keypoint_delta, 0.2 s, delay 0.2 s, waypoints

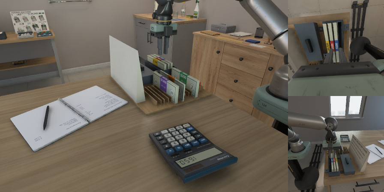R 82 238 840, -1 100 0, 89 0 46, 19. Base. Camera 350, -1 49 87, 100 1 0

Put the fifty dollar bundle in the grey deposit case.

R506499421500500501501500501 B500500500
